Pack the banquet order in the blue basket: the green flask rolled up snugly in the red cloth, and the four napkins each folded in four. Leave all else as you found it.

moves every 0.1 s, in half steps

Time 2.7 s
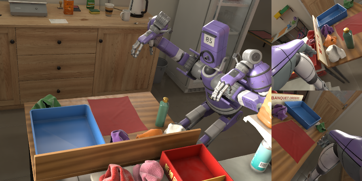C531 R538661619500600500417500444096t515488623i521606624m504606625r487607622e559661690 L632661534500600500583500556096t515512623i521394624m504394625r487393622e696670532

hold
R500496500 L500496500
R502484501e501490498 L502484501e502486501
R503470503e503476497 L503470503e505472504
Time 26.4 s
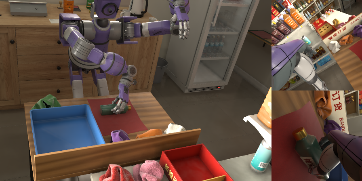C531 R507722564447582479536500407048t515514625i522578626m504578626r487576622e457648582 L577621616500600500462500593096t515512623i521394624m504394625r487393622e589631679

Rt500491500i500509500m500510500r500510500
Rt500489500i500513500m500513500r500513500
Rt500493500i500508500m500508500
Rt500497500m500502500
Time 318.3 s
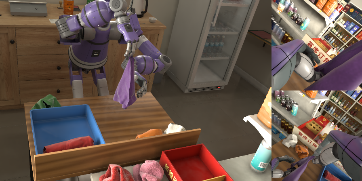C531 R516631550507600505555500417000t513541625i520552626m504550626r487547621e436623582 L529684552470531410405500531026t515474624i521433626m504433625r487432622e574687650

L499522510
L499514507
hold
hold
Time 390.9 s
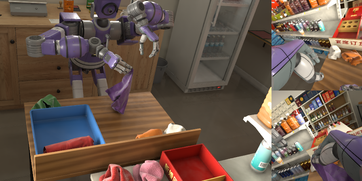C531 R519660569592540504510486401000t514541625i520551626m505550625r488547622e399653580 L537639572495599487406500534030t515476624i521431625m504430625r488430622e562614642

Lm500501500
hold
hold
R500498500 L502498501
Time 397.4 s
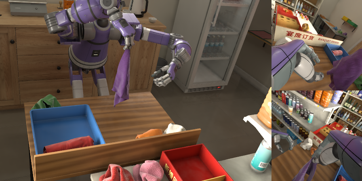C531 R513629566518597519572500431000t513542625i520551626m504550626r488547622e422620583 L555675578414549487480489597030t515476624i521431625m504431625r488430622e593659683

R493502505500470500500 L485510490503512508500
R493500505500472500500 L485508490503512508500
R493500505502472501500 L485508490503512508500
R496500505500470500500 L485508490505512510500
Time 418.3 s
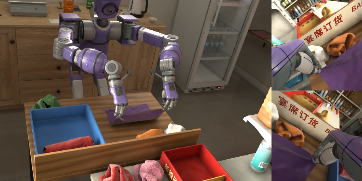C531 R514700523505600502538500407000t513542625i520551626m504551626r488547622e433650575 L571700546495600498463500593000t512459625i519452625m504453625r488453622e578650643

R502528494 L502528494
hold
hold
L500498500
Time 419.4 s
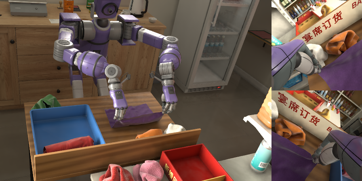C531 R514704523505600501538499407000t513542625i520551626m504551626r488547622e432652575 L570704546495600497463501593000t512459625i519452625m504453625r488453622e579651644

R477482557490500496500e446480498 L476482558490500496500e532484554
R477486557490500496500e452486501 L474488557490500496500
R480494554490500496500e456494502 L477496554490500496500
R480498551490500496500e461496503 L480498551490500496500
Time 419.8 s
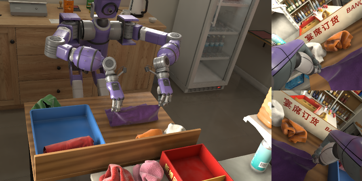C531 R510701535508599493537491408000t513542625i520551626m504551626r488547622e422649575 L565701557499599489463510592000t512459625i519452625m504453625r488453622e585649656

R481502550490500496500 L480502551491500495500
R479508548490500496500 L480508551491500495500
R479520548488500495500 L480520551490500496500
R481528547488500495500 L481528550487500497500
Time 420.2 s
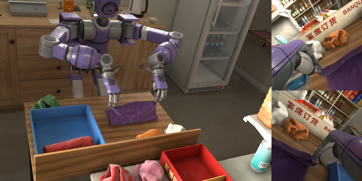C531 R506702543511598486537483409000t513542625i520551626m504551626r488547622e415650576 L562702566502598483463517591000t512459625i519452625m504453625r488453622e589651665

R483536544488500495500e483522501 L481536547488500495500
R483540544488500495500e486522501 L482540545488500495500
R486536538491500495500 L484538539490500496500
R487532534493500496500 L485532535490500496500
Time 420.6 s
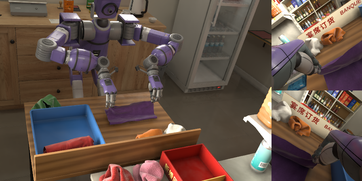C531 R503709553515596477536473411000t513542625i520550626m504551626r488547622e412655576 L558709576505596473463527589000t512459625i519452625m504453625r488453622e591657672

R488532529491500498500 L487532531493502496500
R489530525493500499500 L489528528494500498500
R490526523494500498500 L489526525494500498500
R492526522494500498500 L490526523494500498500e501512511
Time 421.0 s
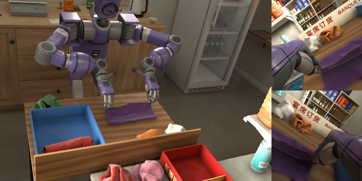C531 R500715559517595472536468412000t513542625i520550626m504551626r488547622e411661577 L555715582507594468464532588000t512459625i519452625m504453625r488453622e592661676

R492526522494500498500 L490526523494500498500e502510513
R492522522493500496500 L492522522493500496500
R492522522493500496500 L492522522493500496500
R492520522493500496500 L493522520493500496500
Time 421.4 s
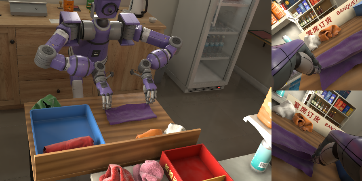C531 R499720562519593468535463414000t513542625i520550626m504551626r488547622e411665577 L554720586509593464465537586000t512459625i519452625m504453625r488453622e592664678

R491520519491500498500e506516502 L493522520493500496500
R493518518491502498500 L493518518494500498500i501510496
R495512512 L495510512496500499500
hold
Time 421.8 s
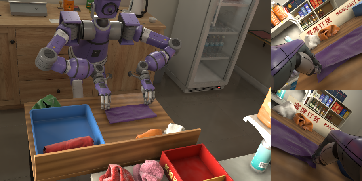C531 R497724566520590463534458416000t513542625i520550626m504551626r488547622e412669578 L552724590511591459466542584000t513459625i521453625m504453625r488453622e592667680

R500500500
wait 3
Rt504519492m501495497
Rt503510496i500495498m500500499r500505500 Lt503488496i499502499m500498499r500495500
Rt502496499i501509501m500509500r499515501 Lt502502498i500488502m500488500r500487500
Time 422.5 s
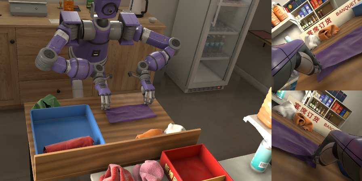C531 R497724566520591463534458416000t513541625i520550625m504552625r487550622e412669578 L552724590511591459466542584000t513460625i521453625m504450625r488450622e592667680

Rt502487500i501514500m500514500r500517500 Lt502511499i500483501m500487500r500483500
Rt503487500i501518501m500513500 Lt503513499i500481501m500485500
Ri500514499m500507500r501506499 Li500485499m500491500r500493500
Rt500496500i500505499 Lt500504500i500495499m500496500
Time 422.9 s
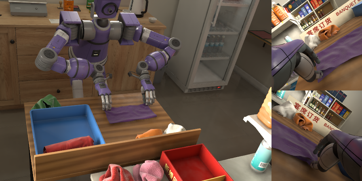C531 R497724566520591463534458416023t515528625i521567626m504565625r488565621e412669578 L552724590511591459466542584023t515472624i521433626m504434625r487435622e592667680

Ri500499499
Li500502500
Rt500501500
Li500501500
R499498502 L499498502
R497496503 L499496504
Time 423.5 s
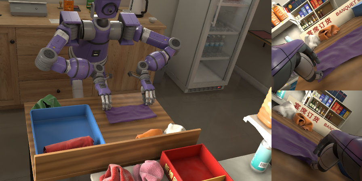C531 R497724566520591463534458416022t515528625i521565625m504565625r488566621e412669578 L552724590511591459466542584022t515472624i521435625m504434625r487434622e592667680

R498494506 L498494506
R498492509 L496492507
R498490509 L496490507
R496490507 L498490509
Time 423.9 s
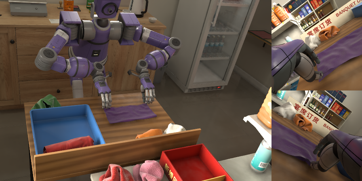C531 R496722568520591463534458416022t515528625i521565625m504565625r488566621e411668578 L552722592511591459466542584022t515472624i521435625m504434625r487434622e592667681

R496492507 L498492509
R498494506 L498494506
hold
hold
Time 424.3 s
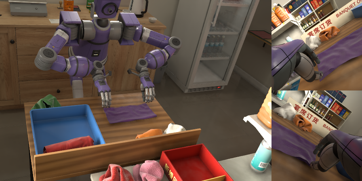C531 R496721569520591463534458416022t515528625i521565625m504565625r488566621e411668578 L551721593511591459466542584022t515472624i521435625m504434625r487434622e592666682

R500496500502498501500t500499500r500501500 L500496500502502501500t500501500i500498500m500499500r500498500
R497472503509488505500t500494500i500506500m500506500r500506500 L500472503510512501500t500507500i500493500m500493500r500493500
R498448506515478510500t500490500i500510500m500510500r500510500e462436498 L499448507519522503500t500510500i500490500m500490500r500490500
R499448502516470512500 L498448506520528501500
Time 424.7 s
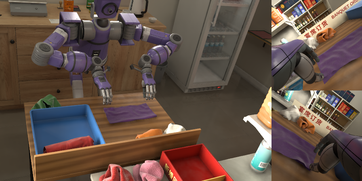C531 R496714570519594471544465417036t515521625i521573625m504573625r488573621e407662578 L551714594506594466474534590038t515479624i521427625m504427625r487426622e593662686

R504466495514468512500 L496466502517532499500
R510478482511464512500 L495476493514536496500i500499500
R516482472506464511500 L491482489512536495500
R524484463505464510500 L485484487511536496500e501472490
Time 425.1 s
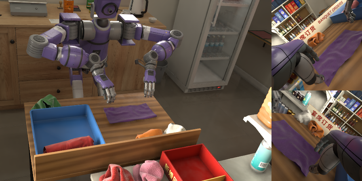C531 R498710566517597482566475429041t515519625i521575625m504575625r488576621e401653579 L549709593502597475499525597042t515482624i521425625m504424625r487424622e593656689

R530486457506464508500 L482486484510536495500e500472482
R533488452508462509500 L482488481510536495500
R536490452505462510500 L479492482511536494500
R537492458505464510500 L477494480511536494500
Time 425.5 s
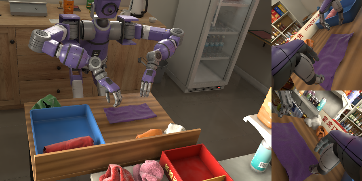C531 R505708557514599490584483448041t515519625i521575625m504575625r488576621e404645579 L545707590500598482525518595042t515482624i521425625m504424625r487424622e593651684

R534494464505464510500e551450496 L476494482511536494500
R532494469506464508500 L476496482510536495500
R531496477503464508500 L475498483510536495500
R530500487502464507500 L476500482505536494500
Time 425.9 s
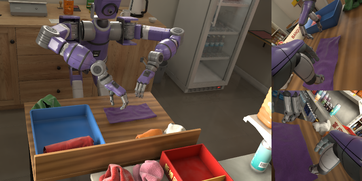C531 R512706551509600496595490471041t515519625i521575625m504575625r488576621e414639578 L540707586500599489549510587042t515482624i521425625m504424625r487424622e592648675

R531506495500462506500 L476506485502536494500e490490462
R534512500500460506500 L475510486502536494500e490494462
R537514503500460506500 L473514485502538494500e488500455
R542522507500462506500 L472520484502538494500
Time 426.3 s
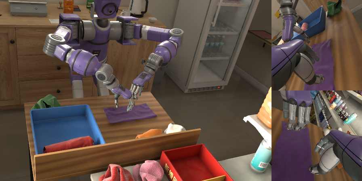C531 R519709551506600499600494498041t515519625i521575625m504575625r488576621e422647575 L534709583501600490570506571042t515482624i521425625m504424625r487424622e590646667

R544522507499462504500 L472522481502538494500
R547526509499462504500 L470526482502538494500
R550528512500462506500 L468528482502538494500
R552532516499462507500 L468532482502538494500
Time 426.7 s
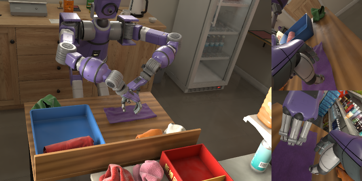C531 R529714553502600501597498524041t515519625i521575625m504575625r488576621e437656576 L528714579503600492587502550042t515482624i521425625m504424625r487424622e586650657

R548530515498464506500 L470532482501536496500
R531520511499478502500 L481520489501522498500e484508470
R512508505500492500500 L493508496e494498489
hold
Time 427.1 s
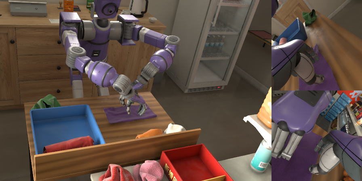C531 R534718556500600500593500538041t515519625i521575625m504575625r488576621e449660579 L525718577503600492593500538042t515482624i521425625m504424625r487424622e582653650

L499500502500500500500
R500502497 L500502500
R500516497 L501516498
R500532500e506510502 L501532498
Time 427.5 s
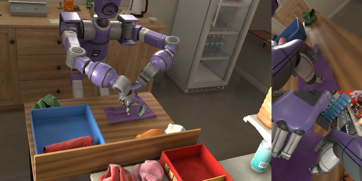C531 R534720555500600500593500537041t515519625i521575625m504575625r488576621e449661579 L525720577503600492593500537042t515482624i521425625m504424625r487424622e582654650

R500534500 L501534498
R500528500 L500528500
R500520500 L500518500
R499514502 L500514500
